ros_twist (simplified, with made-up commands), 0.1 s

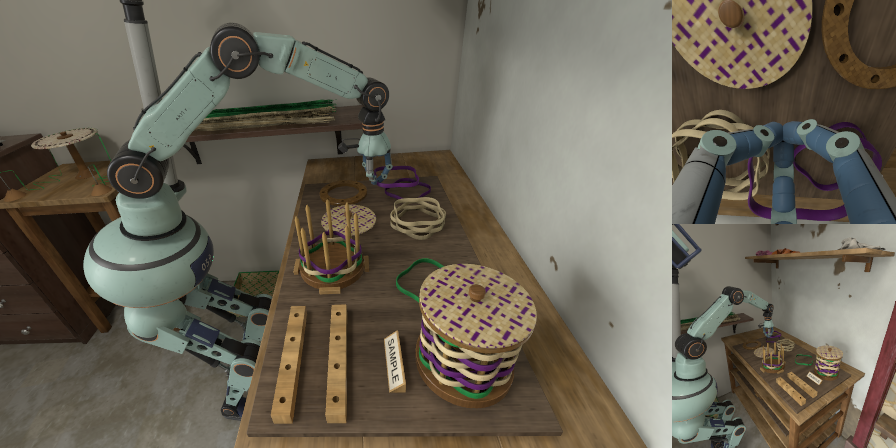R 558 166 125, 2 1 -100, 40 92 2, 0, tips 0 -8 145, 6 2 145, -9 5 146. Base. Camera 509 -745 591, -8 82 -56, 100 3 -9

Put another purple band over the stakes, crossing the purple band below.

twist: {linear: {x: -0.110, y: -0.169, z: 0.132}, angular: {x: 0.02, y: -0.04, z: 0.00}}
gripper: {position: 0.000}
thumb: {thumb_x: 0.000, thumb_y: 0.000, thumb_z: 0.000}
index: {index_x: 0.000, index_y: 0.000, index_z: 0.000}
middle: {middle_x: 0.000, middle_y: 0.000, middle_z: 0.000}
cmd_vel: {linear: {x: 0.000, y: 0.000}, angular: {z: 0.00}}
